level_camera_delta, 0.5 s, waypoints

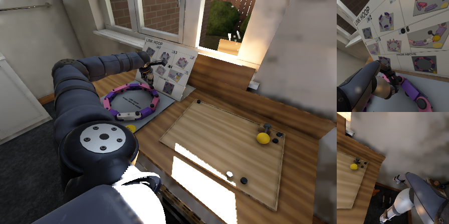R 427 223 90, 0 100 0, 83 0 56, 96, tips 15 -12 123, 21 106 124, 4 106 125, -13 107 122, -28 104 102. L -108 463 744, 0 100 0, 4 0 -100, 14, tips 14 -31 124, 23 -61 125, 6 -60 125, -10 -43 56, -22 -41 51. Head 56 43. Camera 1284, 0 68 73, 100 0 0

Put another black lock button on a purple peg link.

R500500500 L427500564500477500486t502489497i500505499m500506498r500500500l500499500 E499500
